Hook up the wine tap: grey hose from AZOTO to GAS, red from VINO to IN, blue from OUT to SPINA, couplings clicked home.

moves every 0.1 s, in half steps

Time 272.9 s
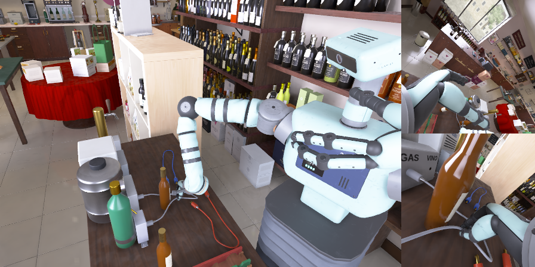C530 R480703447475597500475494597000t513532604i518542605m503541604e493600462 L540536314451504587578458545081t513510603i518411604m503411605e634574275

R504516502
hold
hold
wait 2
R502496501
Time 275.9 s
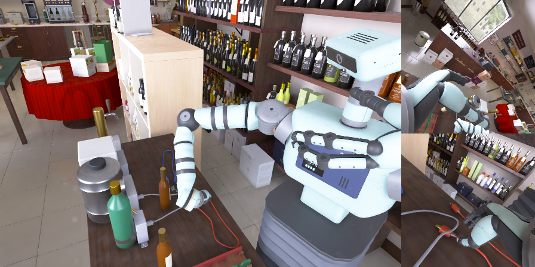C530 R504698435487594531579491560026t513520604i518559606m503558605e492610457 L540535314451504587578458545081t513510603i518411604m503411605e634574275

R502504501
hold
hold
R505512498499498502500
R508528497
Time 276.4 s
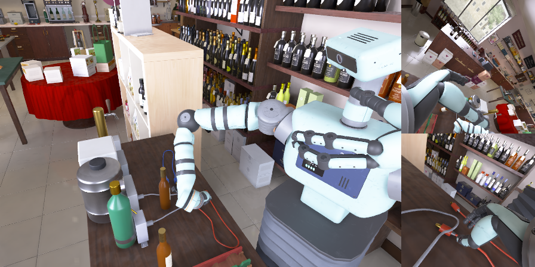C530 R504700435486594531579492560026t513520604i518559606m503558605e493611456 L540535314451504587578458545081t513510603i518411604m503411605e634574275

R504532502
R499530506
R491516514
R484504519
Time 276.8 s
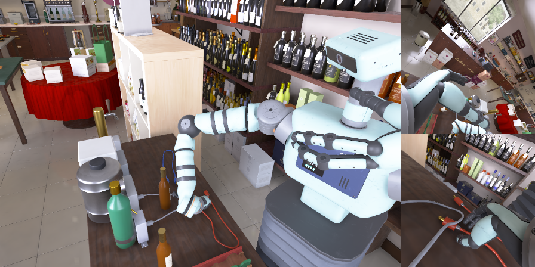C530 R504706435486594531579492560026t513520604i518559606m503558605e493616455 L540536314451504587578458545081t513510603i518411604m503411605e634574275

R483500523
R484498521
R490498513
hold
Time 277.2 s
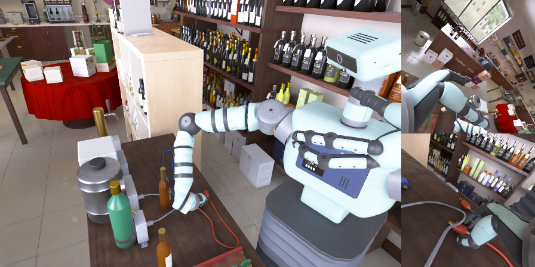C530 R500706440486594531579492560026t512520604i518559606m503558605e493614457 L540535314451504587578458545081t513510603i518411604m503411605e634574275

hold
hold
R502496501498500499500
R502496501496502498500t500502500i500496500m500498500
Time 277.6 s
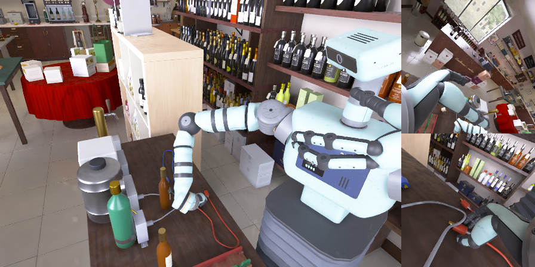C530 R500706440486594530579492560026t513521604i518559606m503558605e493614458 L540536314451504587578458545081t513510603i518411604m503411605e634574275

Rt500504500i500494500m500495500
R500498500500502500500t500504500i500494500
R500498500t500504500i500494500m500495500
R502498501t500503500i500494500m500495500
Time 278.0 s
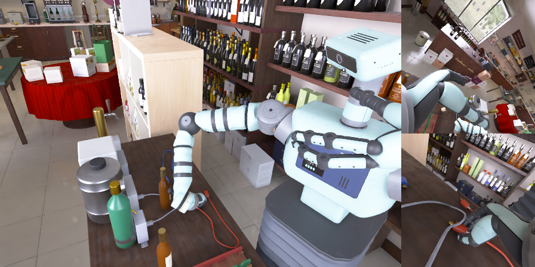C530 R500706440487594530580492559016t513525604i518552606m503553605e494614458 L540535314451504587578458545081t513510603i518411604m503411605e634574275

Rt500501500i500498499m500495500
Rt500499500m500495500
Rm500495500
Rm500495500
